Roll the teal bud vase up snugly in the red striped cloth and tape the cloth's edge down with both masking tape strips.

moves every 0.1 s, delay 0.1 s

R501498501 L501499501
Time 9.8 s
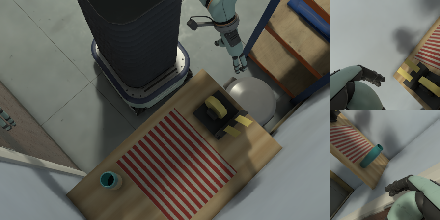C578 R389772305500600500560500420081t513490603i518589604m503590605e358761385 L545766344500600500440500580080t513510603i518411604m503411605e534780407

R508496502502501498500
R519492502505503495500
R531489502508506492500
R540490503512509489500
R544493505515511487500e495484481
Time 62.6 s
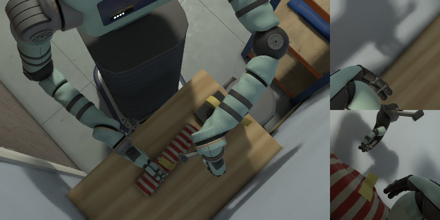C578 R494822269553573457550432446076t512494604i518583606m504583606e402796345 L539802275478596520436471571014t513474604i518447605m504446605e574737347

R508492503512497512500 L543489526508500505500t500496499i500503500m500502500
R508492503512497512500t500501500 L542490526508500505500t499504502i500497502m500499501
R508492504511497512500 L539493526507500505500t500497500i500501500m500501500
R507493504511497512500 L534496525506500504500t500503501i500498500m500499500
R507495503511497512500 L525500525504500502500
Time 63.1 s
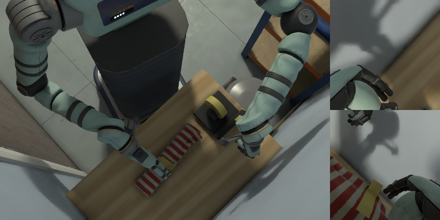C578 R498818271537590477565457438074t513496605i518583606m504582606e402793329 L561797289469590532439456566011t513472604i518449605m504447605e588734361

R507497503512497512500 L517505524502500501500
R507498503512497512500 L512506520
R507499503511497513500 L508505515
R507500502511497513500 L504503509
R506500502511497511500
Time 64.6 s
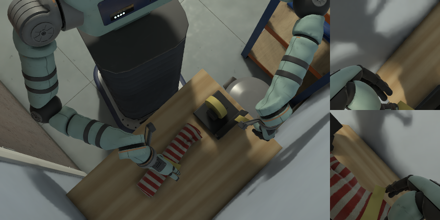C578 R502818271507599508578500437081t513493604i518586605m504586606e414787311 L569800300468588535440453564014t513474604i518447605m504447605e594734370

R498487502497500498500t500509502i500496501m500498500
R498488507497500497500t500501500i500499500
R498491510497499496500t500504501i500495501m500496501
R497495511498499497500t500496498i500500499m500498500
R498499510499500498500t500502500i500499500m500498500
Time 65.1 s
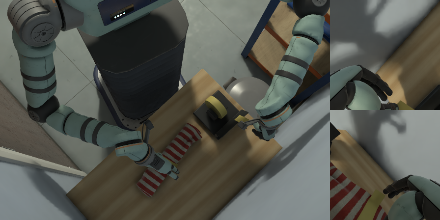C578 R502813273512599503578493438071t513498606i518581606m504583606e411788313 L569800300468588535440453564014t513474604i518447605m504447605e594734370

R499500506t500509501i500495501m500497500
Rt500498500i500501500m500501500
Rt500496499
hold
R499499501t500497499
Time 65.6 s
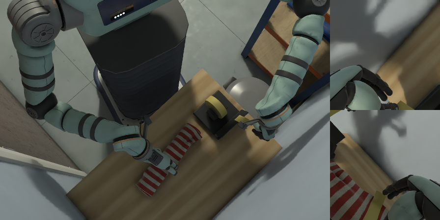C578 R502814275513599503578492438072t513498605i518581606m504582606e410788314 L569800300468588535440453564014t513474604i518447605m504447605e594735370

hold
R499499501
hold
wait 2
R499496502499500499500t500501500
R498493505498499498500t500505501i500498500m500498500
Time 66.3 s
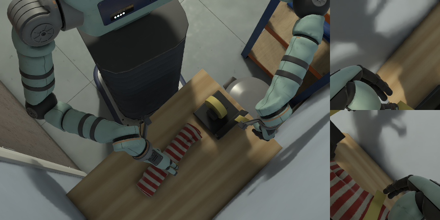C578 R501814275513599503578491438074t513496605i518582606m504583605e410788315 L569800300468588535440453564014t513474604i518447605m504447605e594735370

R495497508498499497500t500502500i500499500
R492503511498500497500t500504500i500496500m500495500
R492510510m500495500
R494515507t500503500i500497500
R499515502t499500500i500501500m499500500
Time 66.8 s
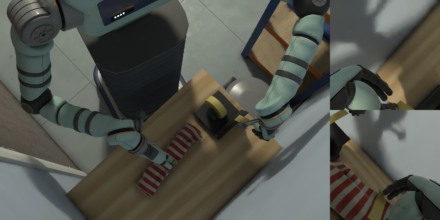C578 R499816279517599500578486438065t513501605i518578606m504578605e405790320 L569800300468588535440453564014t513474604i518447605m504447605e594735370

R503512498501500501500t500506500i500497500m500498500
R506509496502500503500t500500499i500499500m500499500
R508507496503500504500t500502500i500499500
R508507497503500504500t500509500i500494500m500495500
R506508498504500505500t500499500i500498500m500498500 L499499502
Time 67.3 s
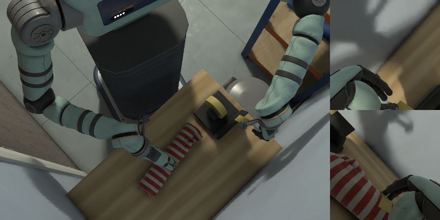C578 R501822277513599503578492438062t513503605i518578606m504578605e410790318 L569800300468588535440453564014t513474604i518447605m504447605e594735369

R504508499504500505500t500498500 L497502504500499500500
R503507499503500504500t500500499i500499500m500497500 L495506506500498500500
R502504499t500508500i500493500m500491500 L493507507
R501500499t500511500i500489500m500488500 L493507506t500498500i500501500m500502500
Rt500505500i500489500 L495506505t500495500i500504500m500504500
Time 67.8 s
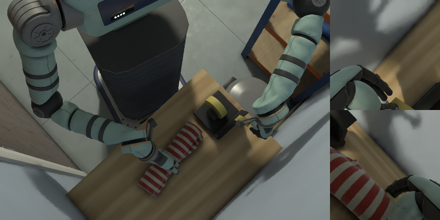C578 R504826276507599508578500438052t513508605i518573606m504572605e414789315 L567803302467588534439453563014t513474604i518447605m504447605e594736371

Rt500503500i500499500m500499500 L497504504m500504500
R499500501t500511499i500496499m500498499 L498501503t500496500i500504500m500505500
Rt501519498i500492499m500496499 Lt500496500i500504500m500505500
Rt501521497i500490499m500494499 Lt500496500i500504500m500505500
Ri500489499 L499499500t500496500i500504500m500505500
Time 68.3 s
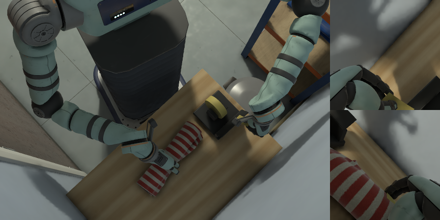C578 R504826276507599508578500438051t513508604i518571605m504571605e414789315 L566805304467588534439453563003t513468604i518452605m504453605e594737371

Rm500493499 Lt499496500i500504500m500505500
Rt501521497 Lt499496500i500504500m500505500
Lt500495500i500505500m500505500
Lt500493500i500506499m500505500
Ri499488499 Lm500502499
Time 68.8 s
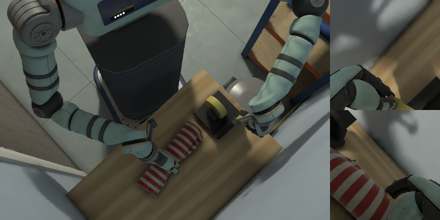C578 R504826276507599508578500438051t513508604i518571605m504571605e414789315 L566805303467588534439453563000t513466606i518456606m503459606e594737371

Lt500488496i499508497m500504497
Lt501479493i498513495m501507496
R499499501498501498500 Lt502475490i498516493m501509496
R497499503495501494500
R496499504493501491500
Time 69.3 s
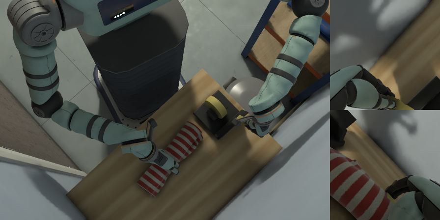C578 R504826277509599506578497437051t513508604i517571605m503571605e412790317 L566805303467588534439453563000t512465606i517456606m504460606e594737371

R495499505491501489500m500492499
R494499506490500487500
R494500506489500487500
R495500505489500487500
R495500505489500487500
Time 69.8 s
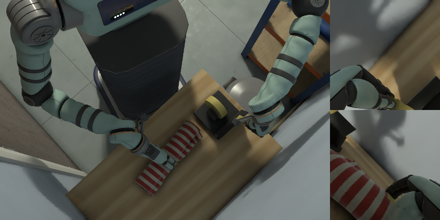C578 R502826278530595488573469440051t512508604i517571605m503571605e403793329 L565805303467588534439453563000t512465606i516456606m504460606e594737371

R495501505489500487500i500488499
R495501505490500487500
R495501505490500488500
R495502505490500488500
R495502505491500489500
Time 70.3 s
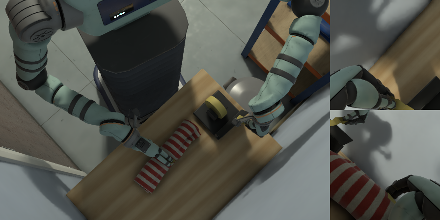C578 R500826280552581471563441449050t512509604i517571605m503571605e399795342 L565805303467588534439453563000t512465606i516456606m504460606e594737371

R496502504492500491500
R499501502t501515499i500492500m500495500
R501499500499500499500t501501501i500501501m500503500
R501498500t501489500i500509500m500509500
R501496500t500486500i500511500m500511500
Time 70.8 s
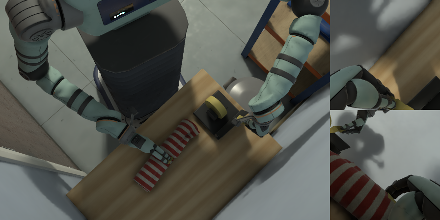C578 R499826281560572464556431454052t512509605i517573606m503573605e400796346 L565805303467588534439453563000t512465606i516456606m504460606e594737371

R500493500t500486499
R497492501t500490499
R495491503t500493499m500501500
R494488504t500499500
R496487502505500506500t500501500
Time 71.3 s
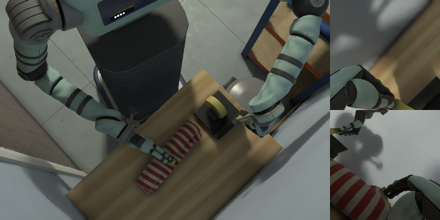C578 R498823281560572464556431454077t513493604i517583605m503583605e397795346 L566805303467588534439453563000t512465606i516456606m504460606e594737371

R501485500511500513500t500503501i501500500
R502485500514500517500t500502500
R502486500515500518500
R503487499515500518500
R503487499515500519500
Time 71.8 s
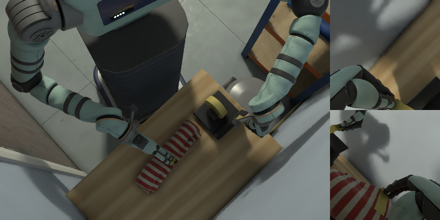C578 R498816282538591483571460442074t513496604i518583606m503583605e398792330 L566805303467588534439453563000t512465606i516456606m504460606e594737371

R503489498515500519500
R504490497515500519500
R505491497515500519500
R505491496515500518500e532487466
R503493497510499512500
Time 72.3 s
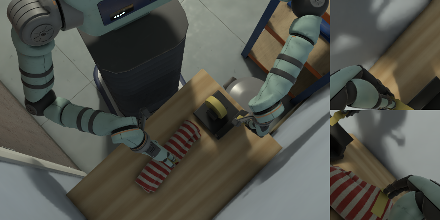C578 R499812281503599511577504436074t513496604i518583606m503583605e414787312 L566805303467588534439453563000t512465606i516456606m504460606e594737371

hold
R498499501500500501500
hold
hold
hold
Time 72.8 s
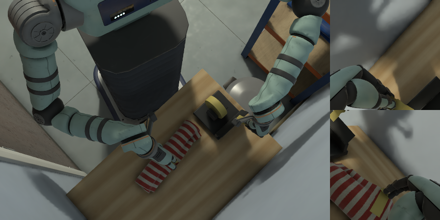C578 R500811281496599517577514437074t513496604i518583606m503583605e416786310 L565805303467588534439453563000t512465606i516456606m504460606e594737371

hold
R501501500498501497500t500502500
R502503500495501494500t500506501i499497501m501499500
R501504499494500493500t500503500i499498500m500498500
R501504498494500493500t500505500i500496500m500495500
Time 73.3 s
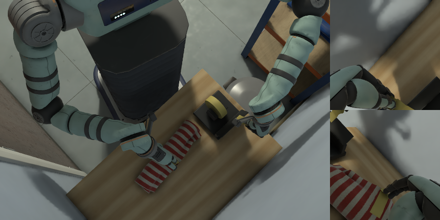C578 R501812280502599512577507436071t513499605i518582606m503583605e414788313 L566805303467588534439453563000t512465606i516456606m504460606e594737371

R502505497494500493500t500504500
R503505496494500493500t500505500i500495500m500495500
R503505496495500494500t500504500m500495500
R503503497496500496500t500504500i500495500m500495500
R503502497t500504500m500495500
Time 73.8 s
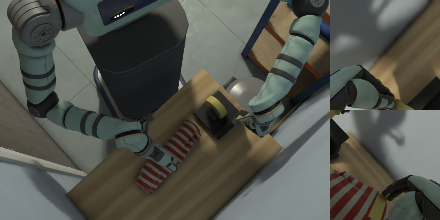C578 R503815277513599502577491437058t513505605i518576606m503576605e411789316 L566805303467588534439453563000t512465606i516456606m504460606e594737371

R503502497t500504500i500495500m500495500
R503502497501500500500t500504500i500497500m500495500
R503501497501500501500t500504500i500495500m500495500
R503500497501500502500t500504500m500495500
R502501497501500502500t500504500i500496500m500495500
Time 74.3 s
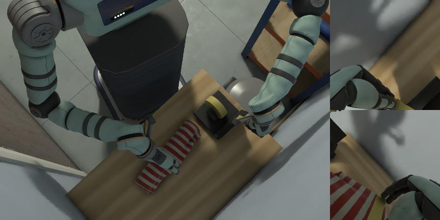C578 R505817275513599502577491437046t513510605i518569606m503569605e413789315 L566805303467588534439453563000t512465606i516456606m504460606e594737371

R501503498t499500500i500499500m500499500
R501504499t500505499i500496499m500498499
R500504499501500500500t500501500i500498500m500499500
R500504500502500501500i500499500
R501504499502500503500t500496501i500504501m500503501
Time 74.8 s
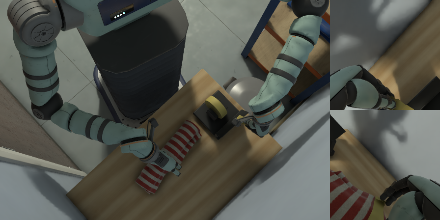C578 R505819274511599504577494436039t513513604i518565605m503565605e415788314 L565805303467588534439453563000t512465606i516456606m504460606e594737371

R502503498502500504500t500491500i500510500m500510500
R503503498503500504500t500487500i500514500m500514500
R503503498503500503500t500488499m500512499 L500499500
R502503498503501503500t499490500
R501502498503501503500t500494500
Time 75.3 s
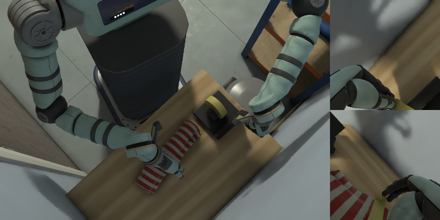C578 R507820273504599510577504436068t513498604i518579606m503579605e420787311 L566805303467588534439453563000t512465606i516456606m504460606e594737371

R501501499503500504500
R502501499503500504500t499500500
R503501499503500503500t499502500
R502501498503500503500t499503500
R502501498502500503500
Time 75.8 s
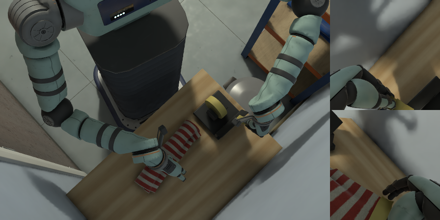C578 R508821272497599516576513437073t512494604i518579606m503580605e424785308 L566805303467588534439453563000t512465606i516456606m504460606e594737371

R501501498502500503500t500505501
R501501499502500502500
R500500500t500506501
Rt499507501
Rt499508501
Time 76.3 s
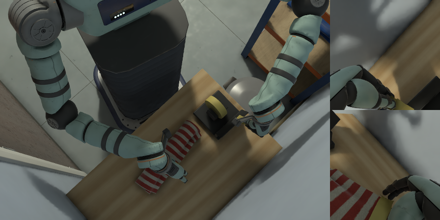C578 R509822271493598520575518437072t513495604i518579606m503580605e427784306 L566805303467588534439453563000t512465606i516456606m504460606e594737371

Rt499508501
Rt499508501
Rt499508501
Ri500501499m500499500
R498496503498500498500t500506501i499500500
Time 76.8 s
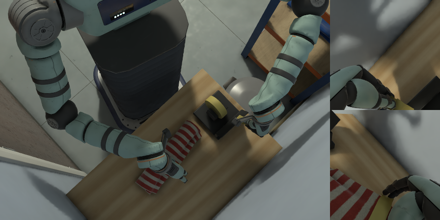C578 R509822272493598520575518437070t513497604i518579606m503580605e427784306 L566805303467588534439453563000t512465606i516456606m504460606e594737371

R495489506495501494500t500511501i500496500m501496500
R494481507492501491500t500499500
R495474509490500489500t500504500m500498500
R494476511490500488500t500500499i500499500m500497501
R491484513490500488500t500503500i500496500m500496501
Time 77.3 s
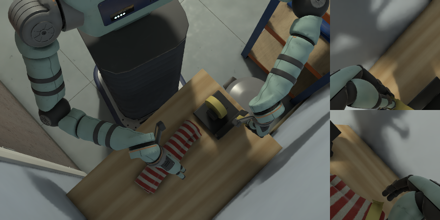C578 R507813274507600507576499435060t513503605i518576606m504576605e417787311 L566805303467588534439453563000t512465606i516456606m504460606e594737371

R490494513490500488500t500503500m500495501
R489504511491500489500t500505500i500496500m500495500
R492510507492499491500i500496500m500495500
R497513503493499492500t500504500i500496500m500495500
R500515500495500494500t500504500i500496500m500495500
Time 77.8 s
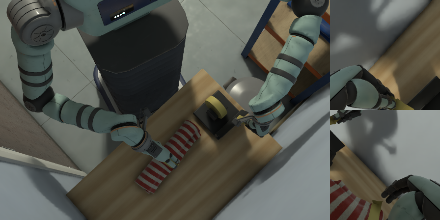C578 R503814279527596491574473438048t513509605i518570606m504569606e405791323 L566805303467588534439453563000t512465606i516456606m504460606e594737371

R503514498496500496500t500504500i500496500
R503509498498500497500t500501500i500499500m500499500
Rt500506499i500496499m500497499
Rt500502500i500498500m500499500
Rt500504500i500496500m500497500
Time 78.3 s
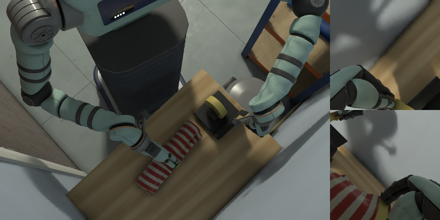C578 R504819278532594486572466439039t513514604i518565605m504565605e405792325 L566805303467588534439453563000t512465606i516456606m504460606e594737371

Rt500500501i500499500m500501500
hold
Rt500499500i500501500m500501500
Rt500499500
hold
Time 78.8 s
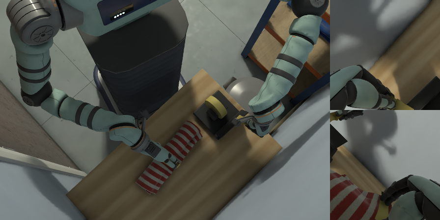C578 R504819278532594486572466439038t513514605i518564605m504565605e405792325 L566805303467588534439453563000t512465606i516456606m504460606e594737371

hold
hold
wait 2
R502500499502499503500t499498500i500502500m500502500
R503501498505498506500t499497500i500503500m500503500
R503502498507499509500t499497500
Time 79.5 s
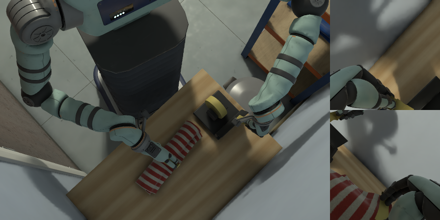C578 R505819277528595490574472439041t513512604i518566605m504566605e407791322 L566805303467588534439453563000t512465606i516456606m504460606e594737371

R503503497508500511500t500497500
R503503497510500512500
R503503498511500513500
R503504498512500514500
R503504498512500515500t500502500
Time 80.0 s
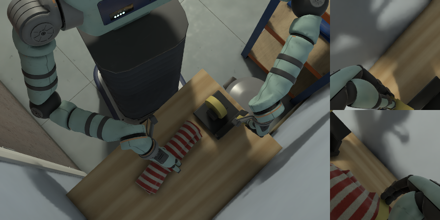C578 R506821277508599507577499437046t513509604i518567605m504567605e417788312 L566805303467588534439453563000t512465606i516456606m504460606e594737371

R502504498512500515500
R501504499512500514500t500503500
R501504500512500514500t499504500
R501504500511500515500
R500504500511500514500t500505500
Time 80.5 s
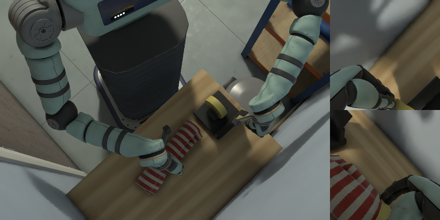C578 R506823276480593530573535441046t513509604i518567605m504568605e431782304 L566805303467588534439453563000t512465606i516456606m504460606e594737371

R500504500511500514500t500505500
R500504500511500513500t500506500
R500504500510500512500
R499503501508500511500t500504500i500499500
R498503501507500509500t501509500i500495500m500497500
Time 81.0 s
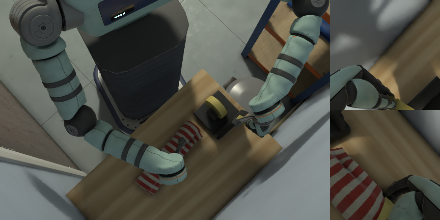C578 R506825277457577548560564451047t512509604i518568605m504569605e446774299 L566805303467588534439453563000t512465606i516456606m504460606e594737371

R498502502505500506500t501515499i500491499m500495499
R497501502502500503500t501521497i500488498m500493498
hold
R498501501
Rt501516499i499493500m500497500
